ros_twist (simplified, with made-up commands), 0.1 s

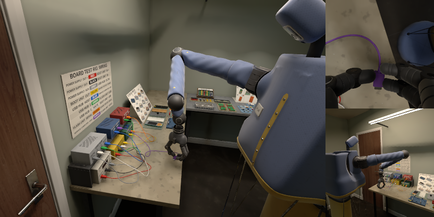R 467 -237 64, -1 1 -100, -88 47 2, 9, tips 0 -19 159, 15 9 160, -15 16 161. Base. Camera 531 622 739, 4 -92 -38, -100 -6 5

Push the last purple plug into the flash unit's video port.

twist: {linear: {x: 0.033, y: -0.232, z: 0.074}, angular: {x: 0.05, y: 0.05, z: -0.65}}
gripper: {position: 0.000}
thumb: {thumb_x: 0.000, thumb_y: 0.000, thumb_z: 0.000}
index: {index_x: 0.000, index_y: 0.000, index_z: 0.000}
middle: {middle_x: 0.000, middle_y: 0.000, middle_z: 0.000}
cmd_vel: {linear: {x: 0.000, y: 0.000}, angular: {z: 0.00}}
